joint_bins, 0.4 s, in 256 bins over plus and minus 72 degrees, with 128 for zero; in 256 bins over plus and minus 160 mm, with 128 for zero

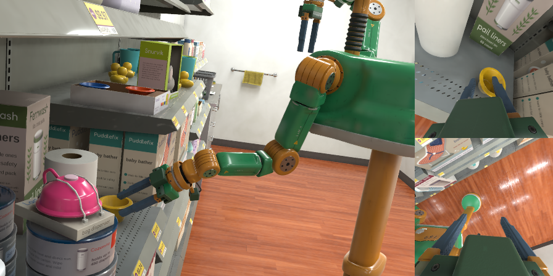R joints -6 145 37 79 -34 114 -155, 274 -233 475, 0 0 -100, 0 -100 0, 80. L joints 11 -7 61 93 24 -48 -6, 393 435 60, 72 38 -57, 69 -48 54, 38. Torso joints 945. Camera -296 1169 478, 53 -82 -23, -82 -56 13

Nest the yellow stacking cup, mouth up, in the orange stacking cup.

128 128 128 128 128 128 128 255 131 132 127 117 129 134 126 122 128
